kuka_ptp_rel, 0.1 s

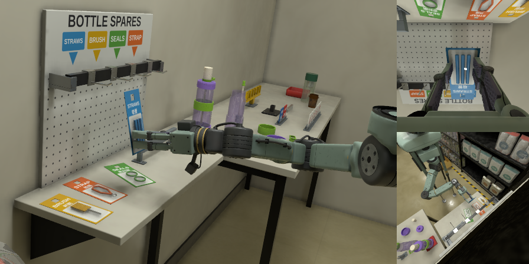R joints 56 70 -87 136 3 -78 71, 794 88 157, 98 7 -18, -7 100 0, 43. Torso joints 612. Base. Camera 234 986 508, 40 -87 -29, -88 -45 13

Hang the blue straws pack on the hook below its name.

PTP_REL {A1 -1.98, A2 -0.95, A3 -1.12, A4 -3.53, A5 -7.38, A6 2.70, A7 2.79}
GRIP(39.3)
